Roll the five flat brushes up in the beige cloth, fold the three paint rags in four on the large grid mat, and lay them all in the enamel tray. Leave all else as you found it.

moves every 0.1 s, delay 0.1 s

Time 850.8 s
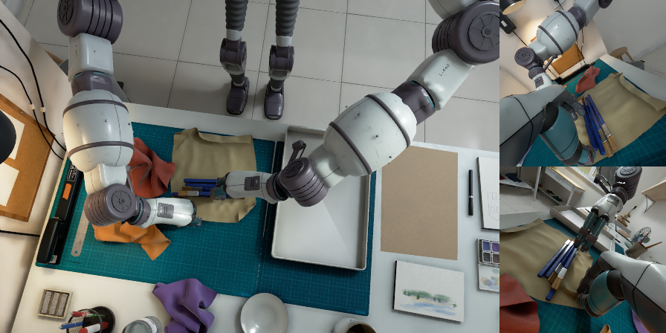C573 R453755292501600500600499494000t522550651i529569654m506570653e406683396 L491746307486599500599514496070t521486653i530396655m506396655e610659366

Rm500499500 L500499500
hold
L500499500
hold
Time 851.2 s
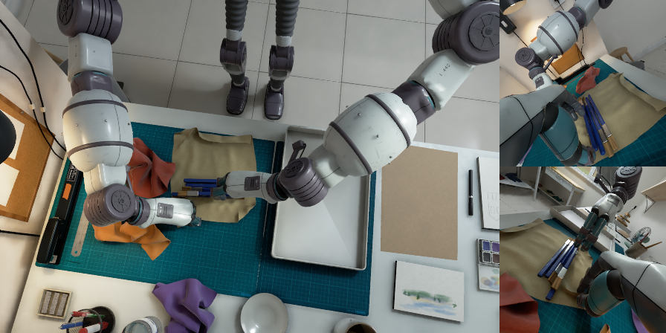C573 R453755291501600500600499494000t522550651i529569654m506569653e406683396 L491745307486599500599514496070t521487653i530397655m506397655e610659366

R500501500m500499500
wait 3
L500500491500500498500t500496500i500504500m500504500
L500501482500500496500t500497500i500502500m500501500
L499501478500500495500t500493500i500504500m500502500
L498503480500501495500t500498500i500502500m500502500
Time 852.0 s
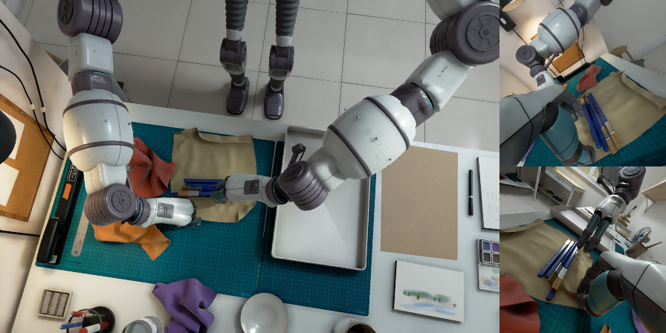C573 R453755292500600500600499494000t522550651i529569654m506569653e406683396 L491745303489599500599511496065t521485653i530399655m506399655e607659364

L499503484500500496500t500496500i500505500m500505500
L499503488500500496500t500496500i500505500m500505500
L500504491499500496500i500505500m500505500e489494494
L498504492499500497500t500497500i500505500m500505500e489494494
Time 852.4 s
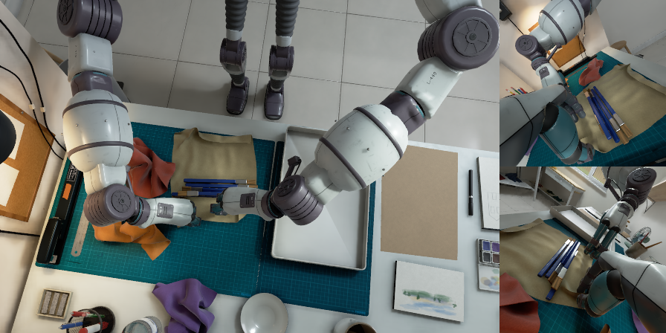C573 R453755292501600500600499494000t522550651i529569654m506569653e406683396 L491746297494600501600506496058t522481653i530403655m506402655e600658361

L498505492500500497500t500497500i500504500m500505500
L499506494500500497500t500497500
L499502495t500498500i500502500m500501500
Lt500494499i500504499m500502499
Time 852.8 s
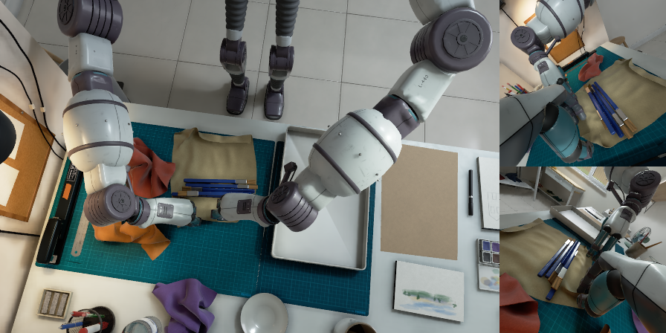C573 R453755291501600500600499494000t522550651i529569654m506569653e406682396 L491749293499600500600501495047t522477653i530409655m506409655e595657359

Lt500499500i500501500m500501500
Lt500498500i500502500m500502500
Lt500502501i500498501m500499501
Lm500499500
L500501500
L500502500
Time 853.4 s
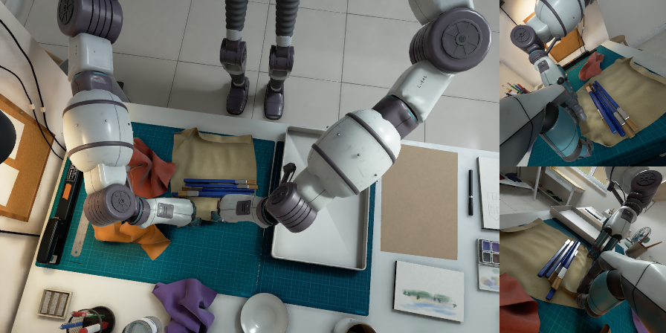C573 R453755291501600500600499494000t522550651i529569654m506569653e406682396 L491749293499600500600501495044t522474653i530410655m506410655e595656359

hold
hold
hold
hold
L497500504500500505500t500499500i500501500m500501500
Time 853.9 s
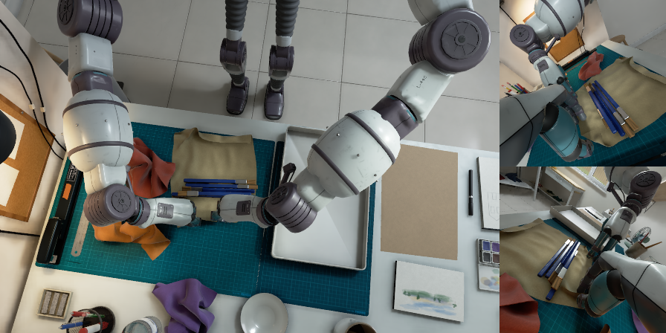C573 R453755291501600500600499494000t522550651i529569654m506569653e406682396 L491749293499600500600501495045t522475654i530410655m506409654e595657359

L494501508501500510500t500498500
L494503510501500513500m500502500
L493501510500500514500t500498500i500502500
L493501510500500514500
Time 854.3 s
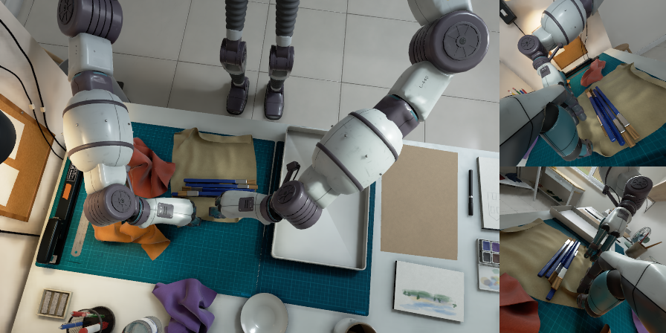C573 R453755292501600500600499494000t522550651i529569654m506569653e406682396 L488749296486599501599514496042t522473654i530411655m506411654e598662362

L493502509501500513500m500501500
L495505506501500509500
L498508503
L499508501
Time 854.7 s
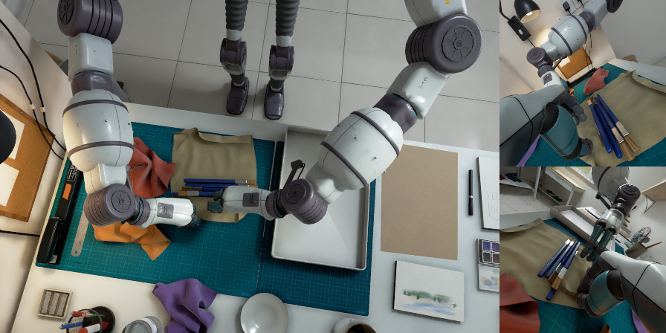C573 R453755292501600500600499494000t522550651i529569654m506569653e406682396 L485750299471596501596529496040t522473654i530412655m506412654e601671368

L500507500i500499500
L502504497e499500499
L504504496t499501500m500499500e499499498
L505503494
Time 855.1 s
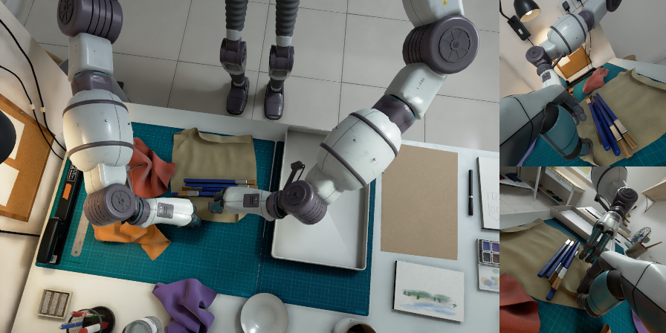C573 R453755292501600500600499494000t522550651i529569654m506569653e406682396 L485752298471596501596529496039t523471653i530411655m506412654e600672369

L505503493t498504500
L505502493
L505502494t498506500i500499500
L506502494t497507500
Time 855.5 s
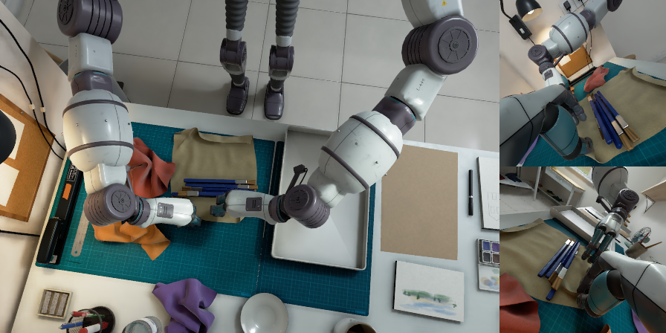C573 R453755292501600500600499494000t522550651i529569654m506569653e406683396 L486752296471596502596529496038t523470653i530411655m506411654e600672368

L506502494t497507500m500499500
L506502494t497507501
L506502493t498507501i500499500
L506503493
